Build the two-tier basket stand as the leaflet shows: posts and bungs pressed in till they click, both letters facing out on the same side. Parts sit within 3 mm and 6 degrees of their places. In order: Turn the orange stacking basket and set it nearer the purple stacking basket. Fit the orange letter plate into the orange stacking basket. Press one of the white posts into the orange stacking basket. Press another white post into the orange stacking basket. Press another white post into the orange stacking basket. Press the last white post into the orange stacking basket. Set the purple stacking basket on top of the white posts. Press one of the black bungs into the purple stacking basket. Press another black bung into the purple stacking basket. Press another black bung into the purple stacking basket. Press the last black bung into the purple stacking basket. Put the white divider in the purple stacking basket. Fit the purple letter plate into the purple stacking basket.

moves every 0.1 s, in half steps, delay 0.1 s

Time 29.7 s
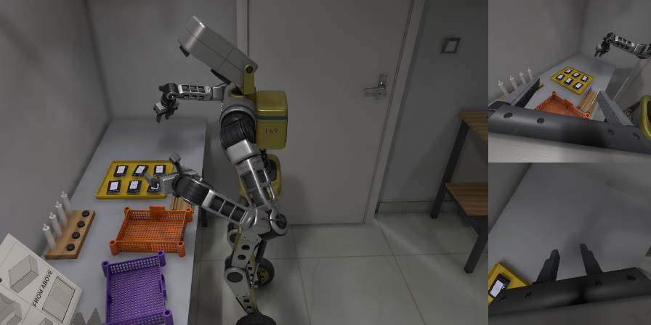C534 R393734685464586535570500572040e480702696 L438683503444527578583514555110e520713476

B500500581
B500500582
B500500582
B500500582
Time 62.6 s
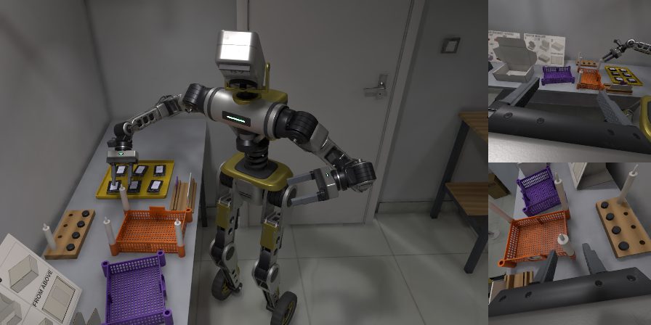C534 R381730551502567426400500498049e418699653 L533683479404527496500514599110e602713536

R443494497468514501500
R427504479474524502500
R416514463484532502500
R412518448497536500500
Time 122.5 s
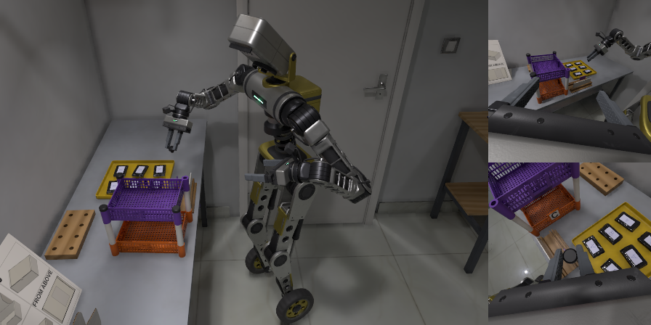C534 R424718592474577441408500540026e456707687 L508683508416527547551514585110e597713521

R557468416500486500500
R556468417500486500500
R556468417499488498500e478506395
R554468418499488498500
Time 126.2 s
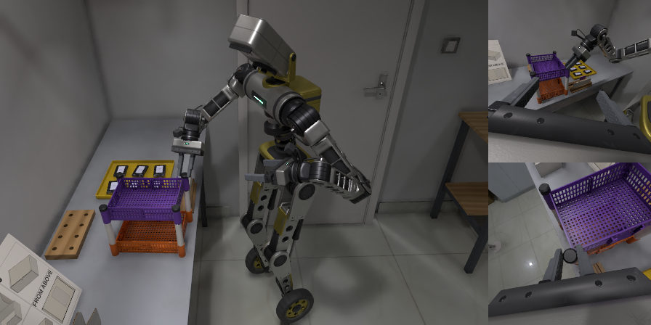C534 R444714540486577437402500522026e447709636 L508683508416527547551514585110e596713521

R500502500
hold
hold
hold
R503476510e498496497
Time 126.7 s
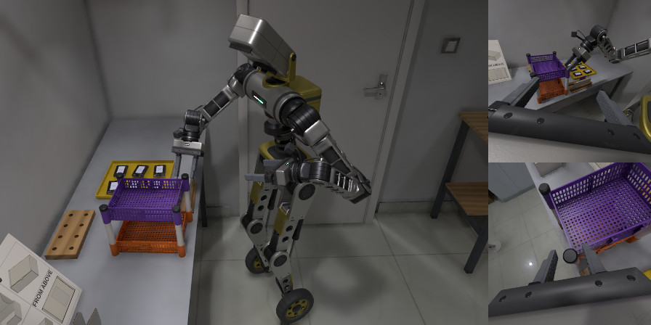C534 R444714540486577438402500522048e447709636 L508683508416527547551514585110e596713521

R502454526500498500494e491490501
R498458558500494500500
R493480589500488500500
R493514599500486500500
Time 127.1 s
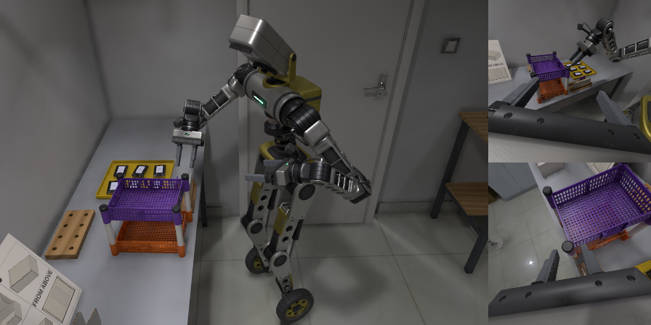C534 R444707549488577437402500519042e445708639 L508684508416527547551514585110e596713521

R492542595500484500500
R494564584500484500500
R494578574502486499500
R496588565502486499500
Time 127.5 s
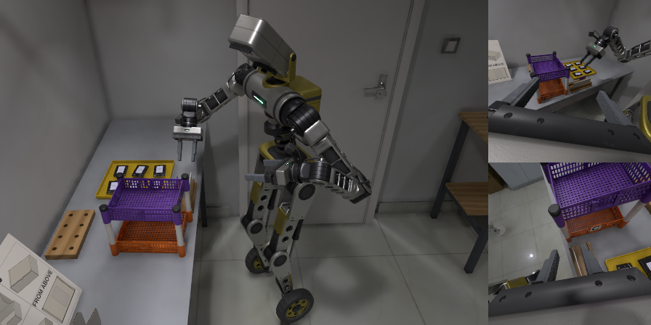C534 R443717569495576436400500507042e448711663 L508683508416527547551514585110e596713521

R497588557500486500500
R497578547500488500500e543504565
R497560537500490500500
R498534521
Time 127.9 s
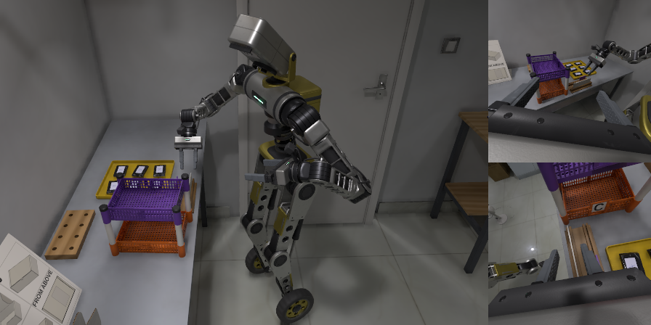C534 R442735581502576436400500498042e457713682 L508683508416527547551514585110e596713521

hold
hold
hold
R502520489500500500494
R501544477500500500489
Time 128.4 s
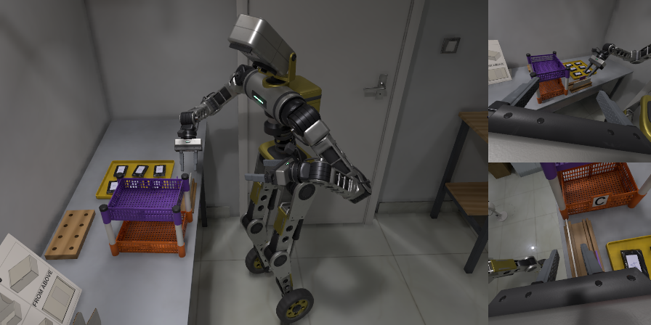C534 R442737582502577436400500496042e460712685 L508683508416527547551514585110e596713521

R502558472
R502562472
R502556476
R500546483
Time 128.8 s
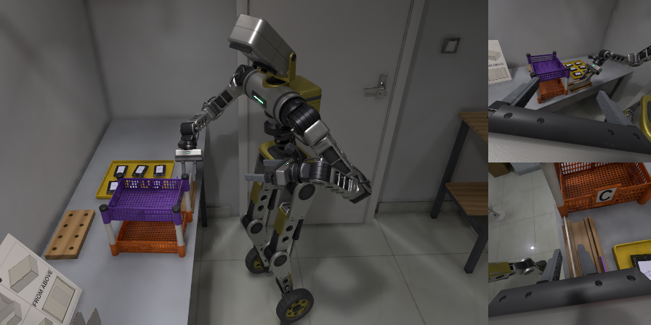C534 R442749577503577436400500496031e462717680 L508683508416527547551514585110e596713521

R499526491
hold
R500500500
R500500500500500500469
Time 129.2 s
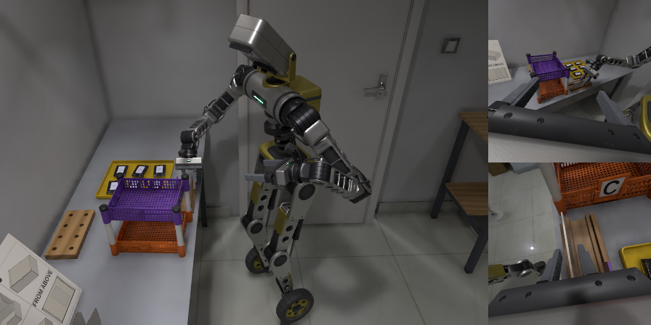C534 R442755574503577436400500496031e463719678 L508683508416527547551514585110e596713521

hold
hold
hold
hold
hold
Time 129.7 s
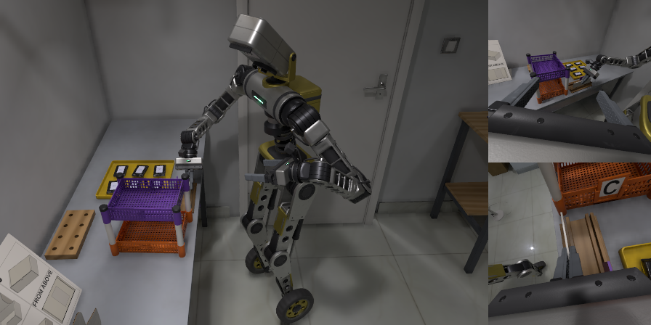C534 R442756574502577436400500496002e463719678 L508683508416527547551514585110e596713521

R500476500
R500450500
R494430499
R486420498
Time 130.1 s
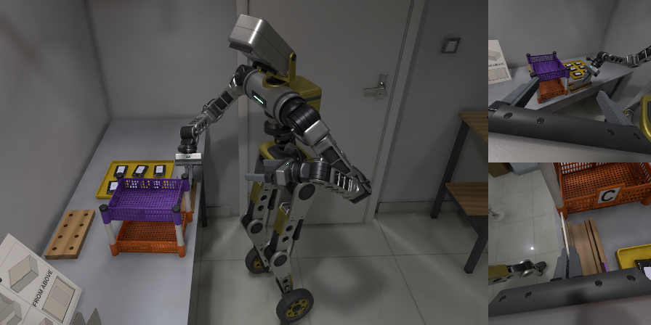C534 R442748574502577436400500496002e462718678 L508683508416527547551514585110e596713521

R475412496
R468408494
R464404492500502500500
R462406493
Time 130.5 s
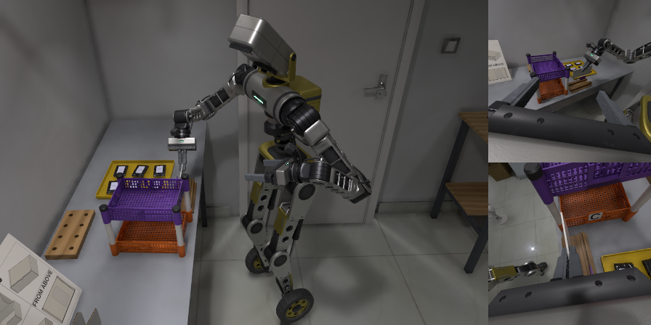C534 R436728573502577436400500496002e453713674 L508683508416527547551514585110e596713521

R462406493500502500500
R463406487
R464410474500502500500e459462443
R466416460500504500500
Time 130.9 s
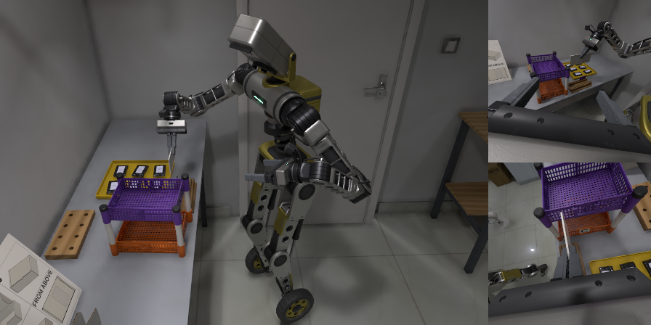C534 R428707571501577436400500498002e443704667 L508683508416527547551514585110e596713521

R472432438
R478454419500504500500
R482476407
R482490401498504501500
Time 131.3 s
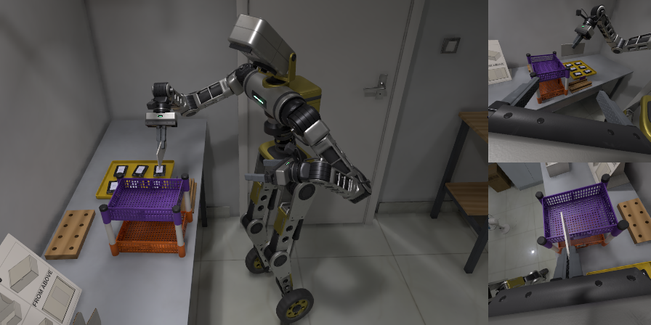C534 R422694556500577436400501501002e436696650 L508683508416527547551514585110e596713521

R481504400
R480512401
R478518402498502501500
R478520405
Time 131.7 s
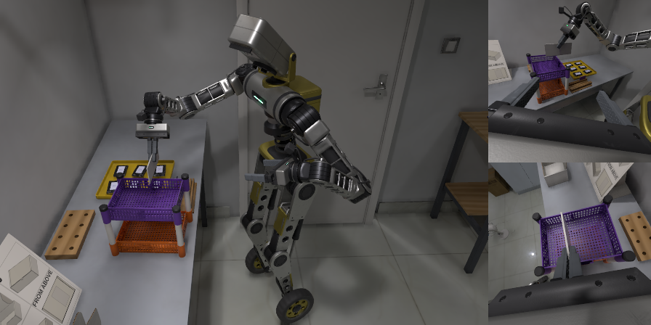C534 R418695534499577436400501502002e436689631 L508683508416527546551514585110e596713521

R481518420
R485514439
R491508467
hold
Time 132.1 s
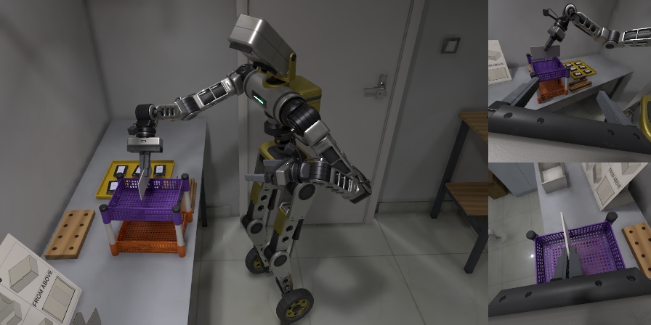C534 R414699518499577436400500502002e440683616 L508684508416527547551514585110e596713521

hold
R498502501
R499504498
R497516500500502500500
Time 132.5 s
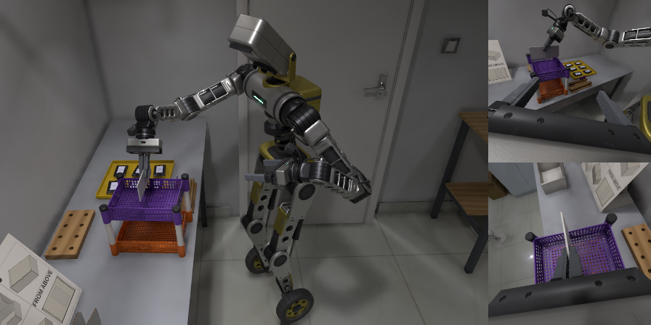C534 R414699518498577436400500502002e440682616 L508683508416527547551514585110e596713521

R496530501
R497532502e506522501
R498530501
R500526500
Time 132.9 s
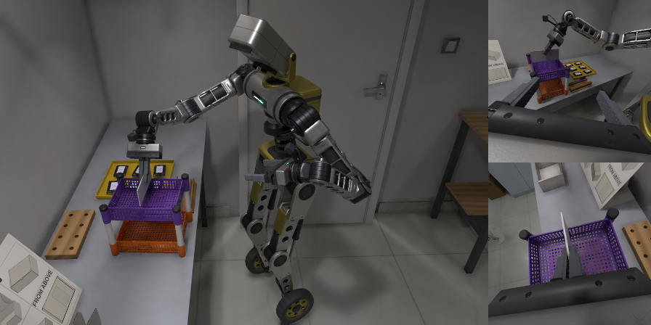C534 R413705518498577436400500503002e441685616 L508684508416527547551514585110e596713521

R500524500
R500514500
hold
hold
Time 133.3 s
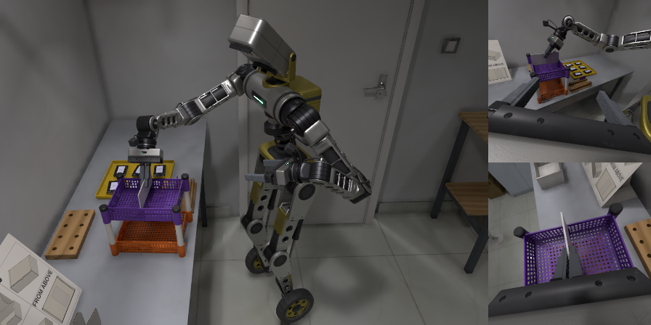C534 R413709518498576436400500503002e442688616 L508683508416527547551514585110e596713521

R500510500
R500524500
R500530500
R500530500
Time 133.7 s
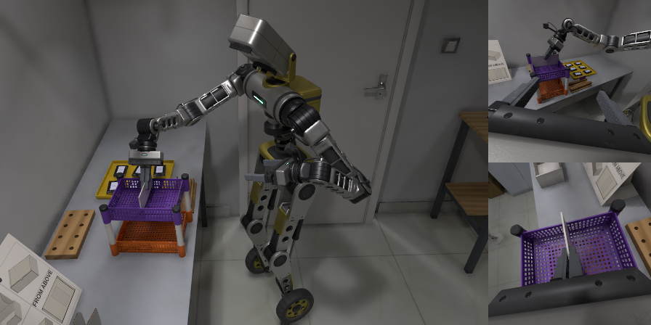C534 R413712518498577436400500503002e442689617 L508683508416527547551514585110e596713521

R500528500
R500526500500500500518
R500516500
hold
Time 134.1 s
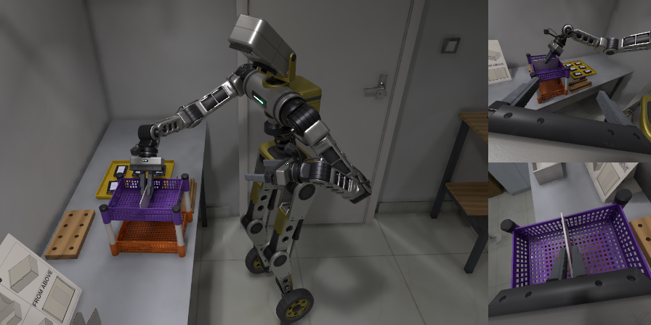C534 R413718518498576436400500503020e443692617 L508683508416527547551514585110e596713521

hold
hold
hold
R500474500
R499450506500500500505
